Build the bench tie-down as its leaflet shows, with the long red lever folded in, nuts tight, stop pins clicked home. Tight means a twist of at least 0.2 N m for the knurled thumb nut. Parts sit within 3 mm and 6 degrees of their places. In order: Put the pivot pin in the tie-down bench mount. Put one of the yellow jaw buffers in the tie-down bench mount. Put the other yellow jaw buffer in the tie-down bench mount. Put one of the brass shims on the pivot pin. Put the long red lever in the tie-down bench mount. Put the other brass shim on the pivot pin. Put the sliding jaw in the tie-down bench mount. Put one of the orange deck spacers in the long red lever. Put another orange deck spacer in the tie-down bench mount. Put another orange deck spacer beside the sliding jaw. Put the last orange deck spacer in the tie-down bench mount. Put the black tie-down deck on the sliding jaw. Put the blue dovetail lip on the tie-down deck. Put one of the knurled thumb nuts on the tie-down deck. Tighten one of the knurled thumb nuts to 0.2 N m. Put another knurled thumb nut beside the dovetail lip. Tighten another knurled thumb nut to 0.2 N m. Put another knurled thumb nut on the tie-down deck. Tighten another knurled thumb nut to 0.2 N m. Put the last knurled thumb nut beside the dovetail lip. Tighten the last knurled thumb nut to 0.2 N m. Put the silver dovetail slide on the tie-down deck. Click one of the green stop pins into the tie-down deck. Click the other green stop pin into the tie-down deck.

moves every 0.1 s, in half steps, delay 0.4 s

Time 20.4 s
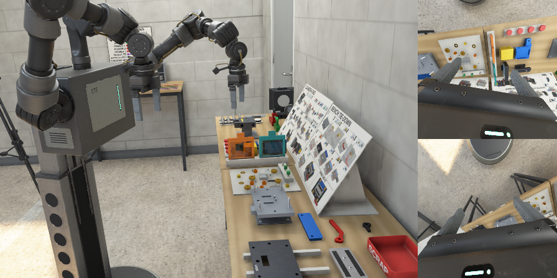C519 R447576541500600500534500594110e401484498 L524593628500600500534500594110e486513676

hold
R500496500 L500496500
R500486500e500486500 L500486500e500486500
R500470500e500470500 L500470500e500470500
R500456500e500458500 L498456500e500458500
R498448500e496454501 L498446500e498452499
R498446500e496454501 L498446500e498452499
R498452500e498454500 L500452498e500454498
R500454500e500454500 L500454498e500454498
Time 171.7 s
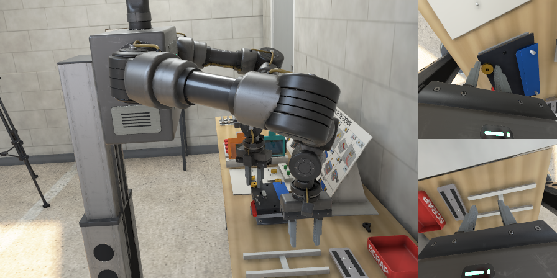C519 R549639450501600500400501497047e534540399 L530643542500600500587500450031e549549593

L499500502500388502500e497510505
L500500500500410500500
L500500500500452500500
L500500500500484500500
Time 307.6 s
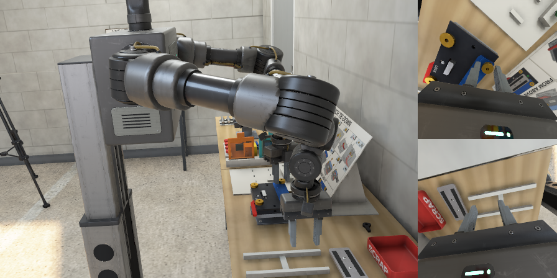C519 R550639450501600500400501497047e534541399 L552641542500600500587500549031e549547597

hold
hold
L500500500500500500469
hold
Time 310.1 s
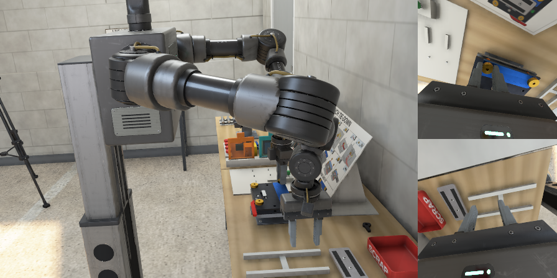C519 R550639449501600500400501497047e534541399 L553641542500600500503500400022e551534590

L500500500498612500500
L500500500498614500500e500504502
L500500500500616500500
Re500500500 L500500500500614500500e500496498
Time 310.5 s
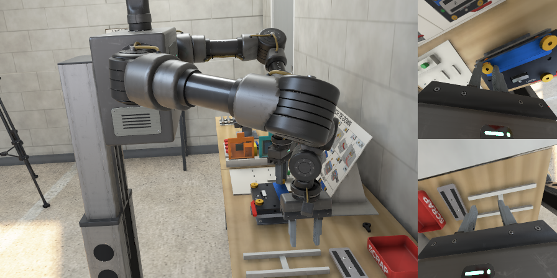C519 R550639450501600500400501497047e534541399 L553641542500600500431500427022e551533589

Re500500502 L500500500500614500500e500500502
L500500500500614500500
Re500500500 L500500500500614500500e499502504
L500500500500612500500
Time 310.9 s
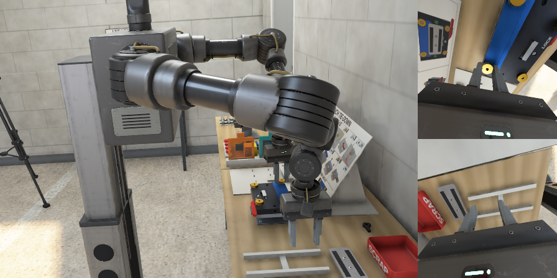C519 R549639450501600500400501497047e534541399 L553641542500600500400500497022e551533590

L500500500500614500500
L500500500500596500500
L500500500500558500500
hold
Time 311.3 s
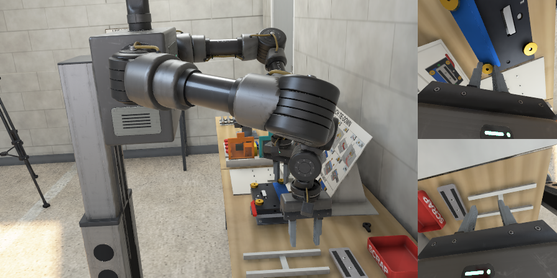C519 R549640450501600500400501497047e534541399 L553641542500600500427500569022e551533589

hold
hold
L500500500500500500510
L500500500500500500509
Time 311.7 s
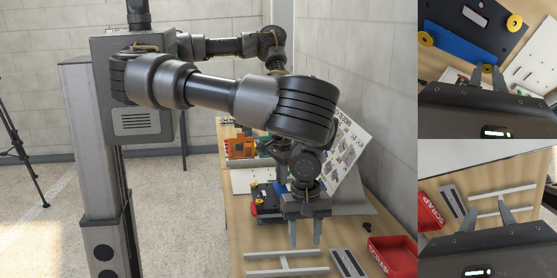C519 R549639449501600500400501497047e534541399 L553641542500600500473500596022e551530588

hold
hold
L498500500500484500500
L498500500500444500500
L500500500500408500500
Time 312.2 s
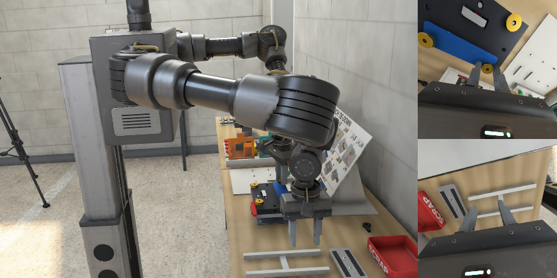C519 R549639450501600500400501497047e534541399 L553641542500600500474500597032e551530588

L500500502500390500500
L500500502500386500500
L500500500500386500500
L500500500500386500500
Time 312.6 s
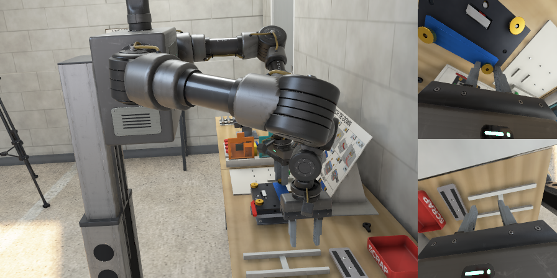C519 R549639450501600500400501497047e534541399 L552641542500600500459500591031e551531588

L500500500500388500500
L500500500500386500500
L500500500500386500500
L498500500500386500500e497516507
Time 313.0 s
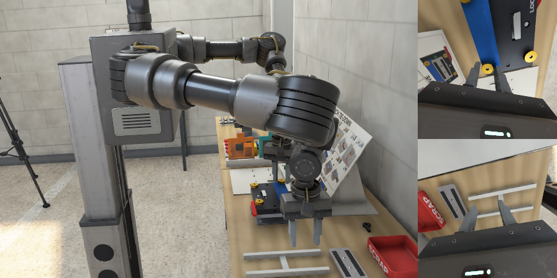C519 R550639450501600500400501497047e534541399 L553641542500600500407500537031e551537592

L500500500500388500500
L500500498500386500500
L500500500500388500500
L500500500502386500500
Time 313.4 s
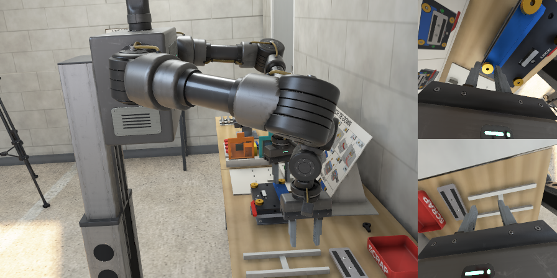C519 R550639450501600500400501497047e534541399 L553641542500600500408499460031e550542595

L500500502502386500500e500500500
L498500500500386500500
L500498500500388500500e500500500
L498500500500388500500e501494498
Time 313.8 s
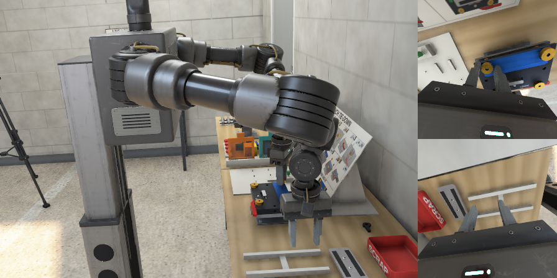C519 R549639450501600500400501497047e534541399 L553641542500600499463499407031e550546597

L500500500500388500500
L500500500500386500500e500500500
L500500500500386502500e501496496
L500500500500386500500
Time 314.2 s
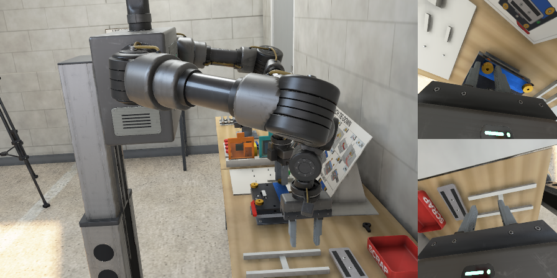C519 R550640450501600500400501497047e534541399 L552641542500600500540500408031e549547597

L500500500500386500500e500500500
L498500500500386500500e500496502
L500498500500386500500
L498500500500388500500e500500500
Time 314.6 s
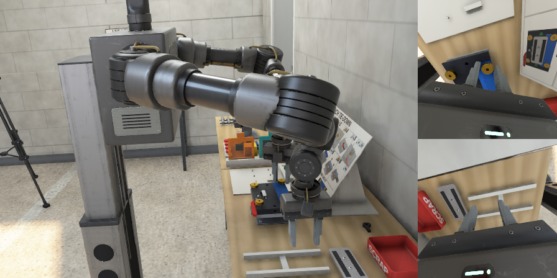C519 R550639450501600500400501497047e534541399 L553641542500600500593500463031e549546597

L500500500500386500500e501498496
L500500500500402500500
L500500500500442500500
hold
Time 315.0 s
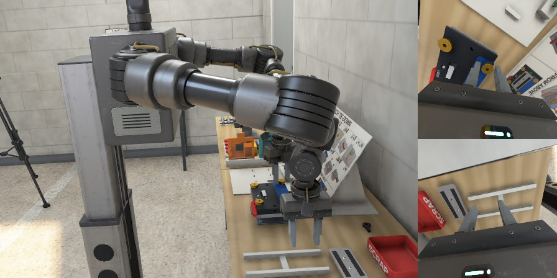C519 R550639450501600500400501497047e534541399 L553641542500600500592500539031e549547597

hold
hold
L500500500500500500469
hold
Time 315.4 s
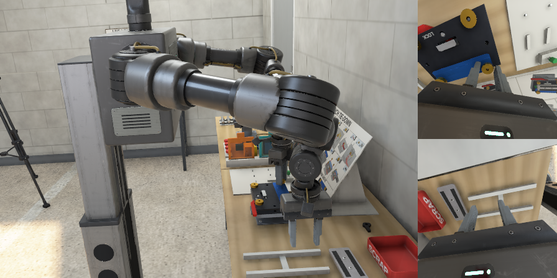C519 R549640450501600500400501497047e534541399 L553641542500600500550500586031e549548597

hold
hold
hold
hold
L498500500500516500500
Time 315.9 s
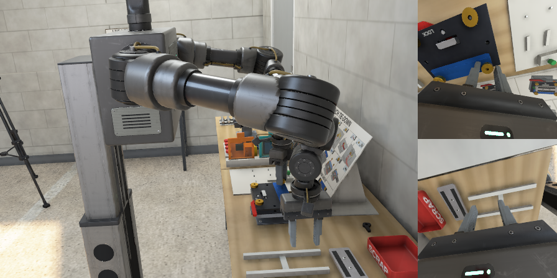C519 R550639450501600500400501497047e534541399 L553641542500600500549500587024e549548597

L498500500500556500500
L498500500500592500500e504482491
L498500500500610500500
L498500500500612500500
L500500500500612502500e504476491
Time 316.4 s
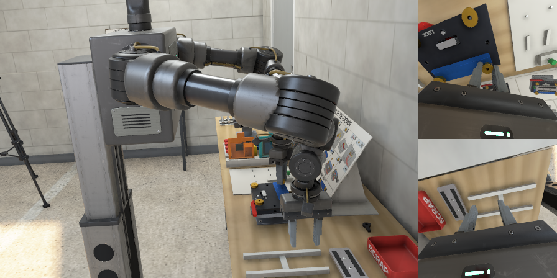C519 R549639450501600500400501497047e534541399 L553641542500600500552500585022e549548597

L500500500500612500500
L500500500500612500500e505472485
L500500500500612500500
L500500500500612500500
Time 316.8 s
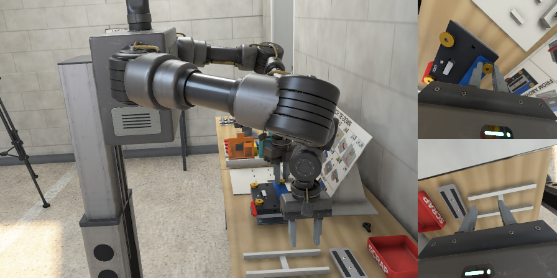C519 R550640450501600500400501497047e534541399 L553641542500600500595500532022e550544596

L500500500500612500500
L500500500500612500500e504474481
L500500500500612500500
Re498502499 L500500500500614500500e502484491
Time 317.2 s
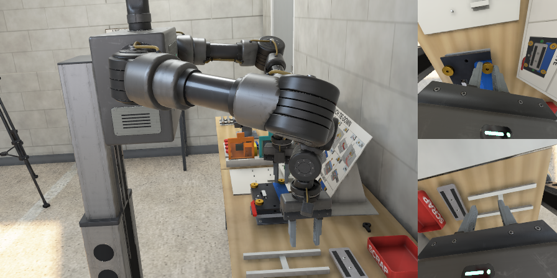C519 R549639450501600500400501497047e534541399 L553641542500600500590500457022e551539593

Re498502500 L500500500500612500500e500496498
L500500500500612500500
Re500504502 L500500500500612500500e500502502
L500500500500612500500
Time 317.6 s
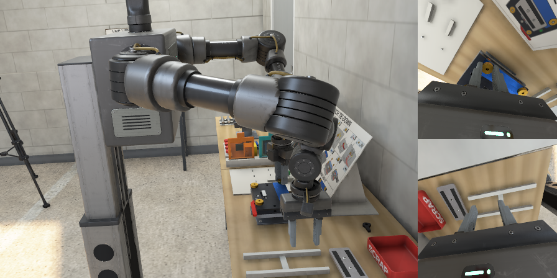C519 R549640450501600500400501497047e534541399 L553641542500600500534500406022e551534590

Re500500498 L500500500500612500500e499506506
L500500500500612500500
L500500500498612500500e500504502
L500500500498612500500e500502502
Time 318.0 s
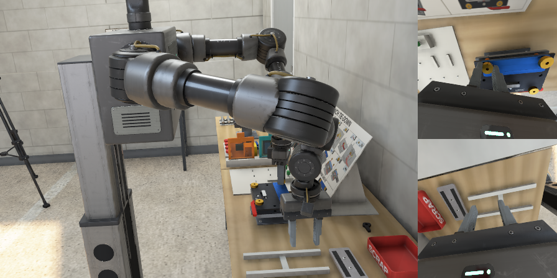C519 R549639450501600500400501497047e533542398 L553641542500600500458500409022e551533589

L500500500498612500500
Re500500502 L500500500500612500500e500500502
L500500500500604500500
L500500500500582500500
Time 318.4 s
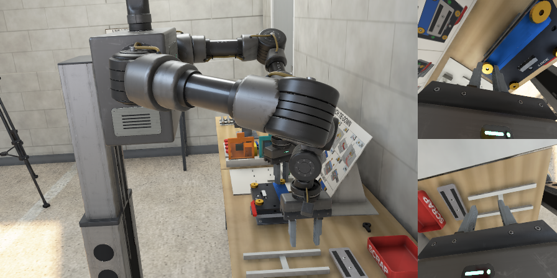C519 R549639450501600500400501497047e533542398 L553642542500600500407500464022e551533589

L500500500500562500500e500498498
Re500502500 L500500500500552500500e498512511
L500500500500548500500
L500500500500548500500
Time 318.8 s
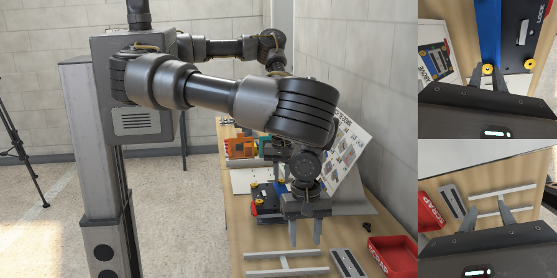C519 R550639450501600500400501497047e533541398 L553642542500600500407500537022e551533590

L500500500500548500500
L500500500500550500500
L498500500500550500500
L498500500500548500500
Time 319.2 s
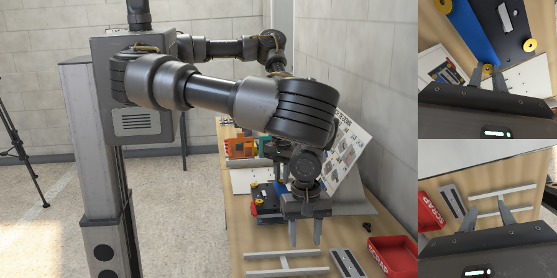C519 R550639450501600500400501497047e533542398 L553642542500600500429500570022e551534590

L498500500500542500500
L498500500500526500500
hold
hold
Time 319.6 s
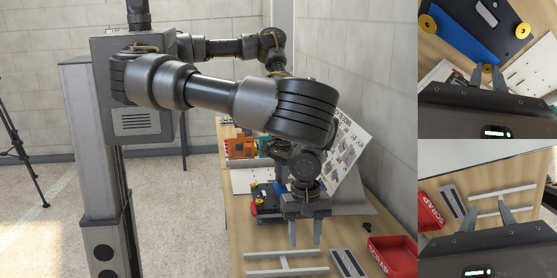C519 R549639450501600500400501497047e533542398 L553642542500600500456500590022e551532589

R525510494500500500516 L500500500500502500510
R553520488 L500498500500502500509
R580530481e513510521 L500486502
R593534478e520512532 L504474509500500500500
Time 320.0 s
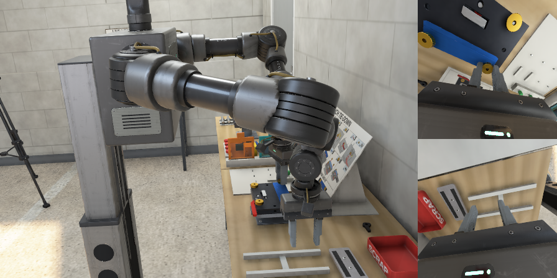C519 R550640449501600500400501497047e533542398 L553642542500600500474500596022e551531588

R597534477e521514536 L515478538500492500500
R590532479e522518540 L525492572500482502500
R566524484e519514535 L533506595500476502500
R543516492 L535516603498476500500
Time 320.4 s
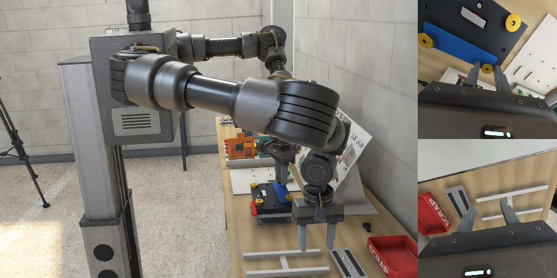C519 R558643447500600500400500497062e535543400 L552641542500600500474500597031e551530588

R522508497 L536522607500476500500
L536524607500474500500
L536522598500474500500
L532520591500478500500
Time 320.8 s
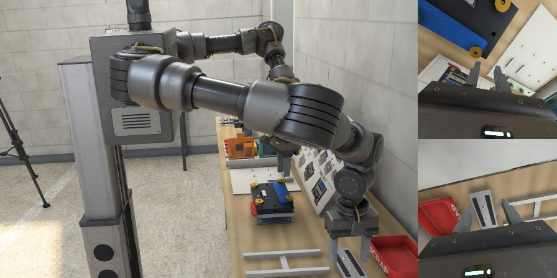C519 R576649443500600501400500497063e539546408 L557638554500600500465500594031e550527599

L524516568501484498500
L517510545501490498500
L507504521500494500500
hold
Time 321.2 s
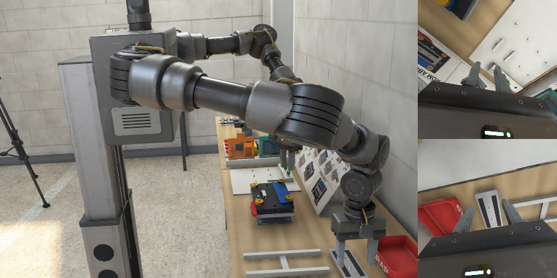C519 R579651443500600500400500497063e540547410 L564643575499600500449500586031e546530615

L500500500
hold
hold
R500506500
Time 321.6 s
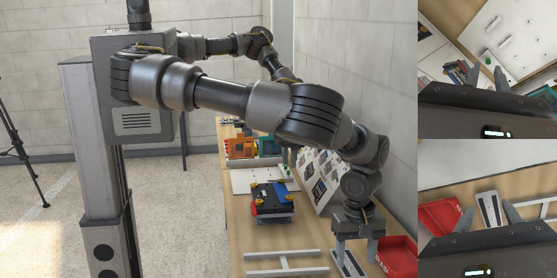C519 R579651443501600500400501497063e540547410 L568645585500600500442500582031e544532622

R500514498
R498522499
R498526499
R498528499
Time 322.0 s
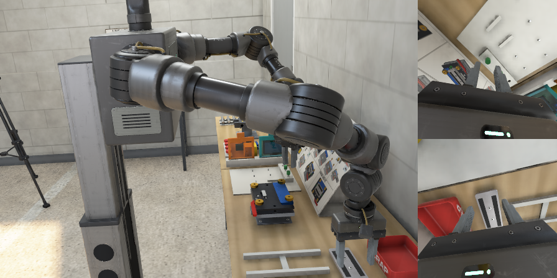C519 R579651443501600500400501497063e540547410 L568645585500600500442500581031e544532622

R500528498
R500524500
R500514500
R500506500
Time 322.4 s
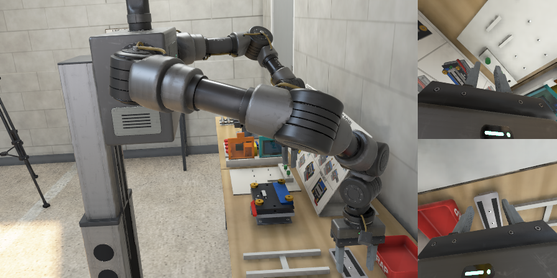C519 R578655442500600500400500497063e540549411 L568645585500600500442500581031e544532622

hold
hold
hold
R500500500500500500460
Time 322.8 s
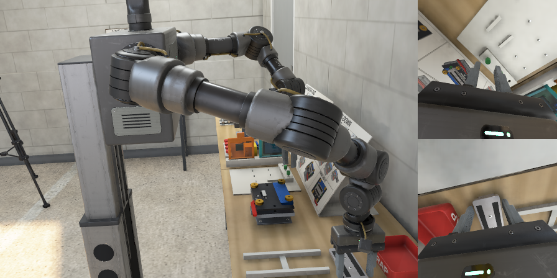C519 R578659442500600500400500497063e540553412 L568645585500600500442500581031e544532622

R500500500500500500460
R500500500500500500460
R498500500500500500460
R498500500500500500490
R500500500500500500490
R500500500500500500490
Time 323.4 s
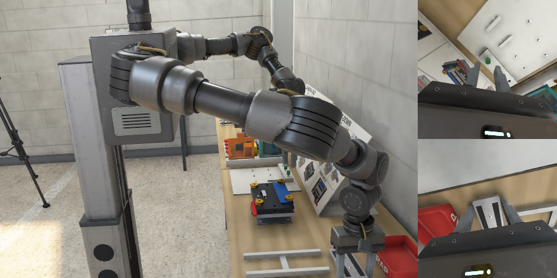C519 R578659442500600500400501497056e540553412 L568645585500600500442500581031e544532622

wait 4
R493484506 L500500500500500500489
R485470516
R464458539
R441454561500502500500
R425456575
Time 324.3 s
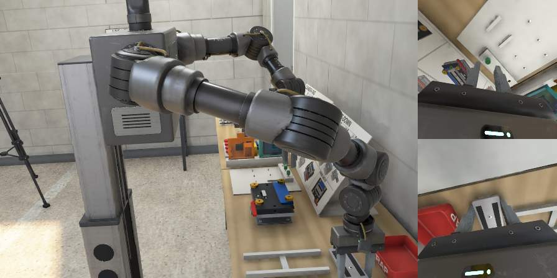C519 R578659442500600500400500497056e539553412 L568645585500600500442500581031e544532622

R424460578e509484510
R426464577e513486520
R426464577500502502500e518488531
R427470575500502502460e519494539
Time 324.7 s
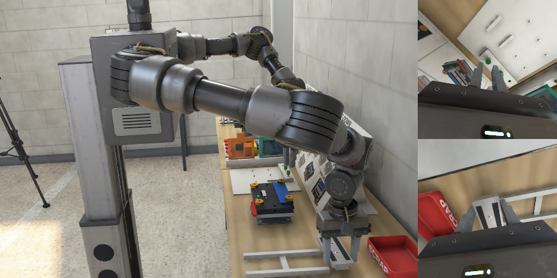C519 R570652451501600499400501498056e539549410 L568645585500600500442500581020e544532622

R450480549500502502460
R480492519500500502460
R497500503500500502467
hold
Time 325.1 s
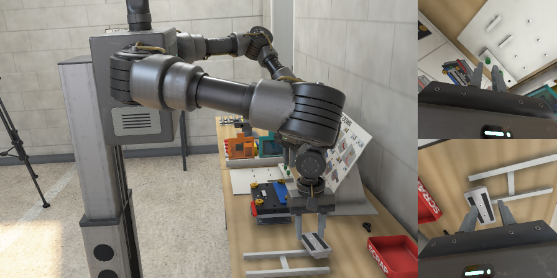C519 R555644467501600500400501499046e542547413 L568645585500600500442500581020e544532622

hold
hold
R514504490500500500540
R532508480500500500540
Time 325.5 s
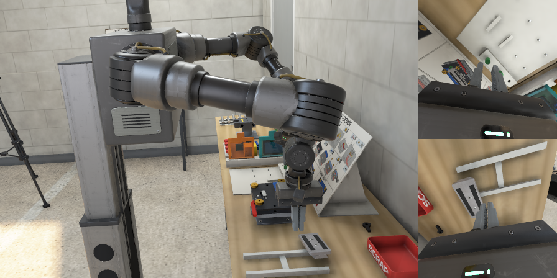C519 R550643471500600500400500499000e543546417 L568645585500600500442500581020e544532622

R546512469500500500540
R549512466500498500540
R541510472500498500540
R527506483500500500531
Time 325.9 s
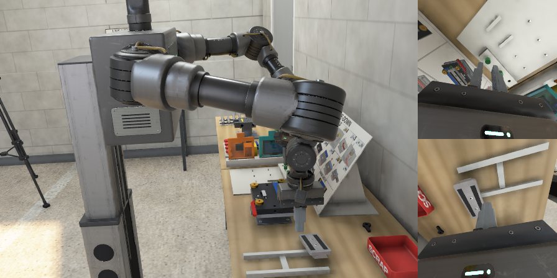C519 R552643470500600500400500499000e543547417 L568645585500600500442500581020e544532622

R513502493
R505500497500500498500
hold
hold
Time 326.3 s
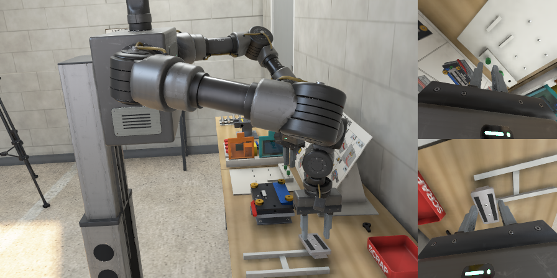C519 R561645464500600500400500498054e542547415 L568645585500600500442500581020e544532622

R499508496487500499500
R499514494475500500500
R501520498469500499500
R501524498471500499500e527500580
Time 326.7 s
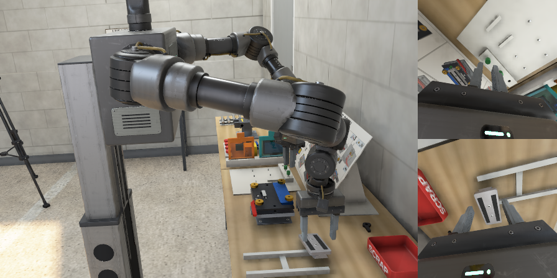C519 R562646463500600500400500498063e542547414 L568645585500600500442500581020e544532622

R501526498482500500500e518500559
R499526496492500500500e508504533
R499522496e501510512
R500516498e499508504
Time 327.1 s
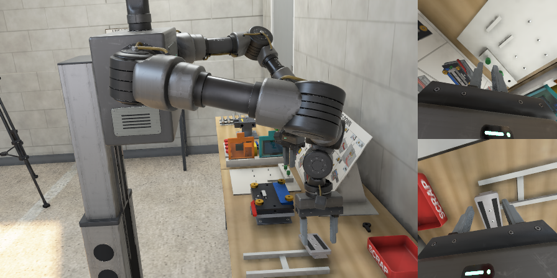C519 R562649462501599484400500498063e545548423 L568645585500600500442500581020e544532622

R500508500e501504504
hold
hold
hold
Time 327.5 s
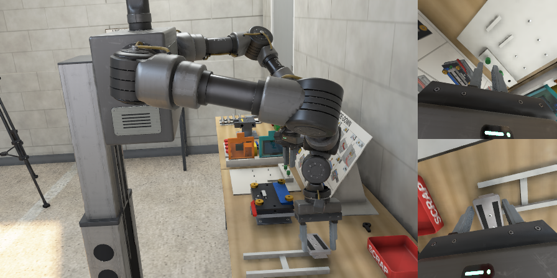C519 R562654462501598479400500498063e547549431 L568645585500600500442500581020e544532622

hold
R500500500500500500460
R500500500500500500460
R500500500500500500460
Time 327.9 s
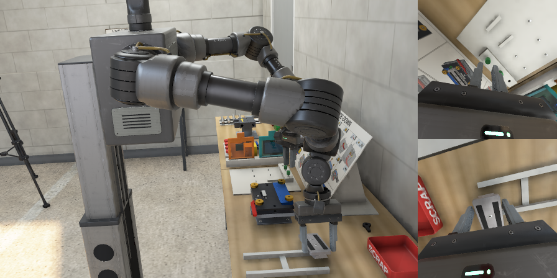C519 R562654462501598479400500498063e548549431 L568645585500600500442500581020e544532622

R500500500500500500490
R500500500500500500490
R500500500500500500490
hold
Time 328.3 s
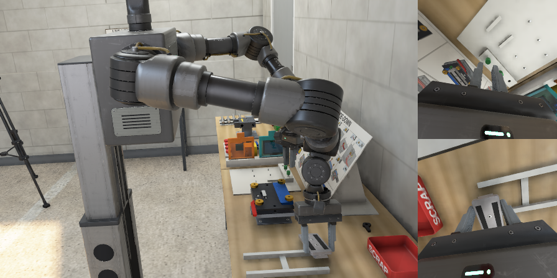C519 R562654462501598479400500498056e548549432 L568645585500600500442500581020e544532622

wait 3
R497484503
R488468509502500500500
R466452531510500500500 L499498502
R443446553518500500500
R425444565523500501500
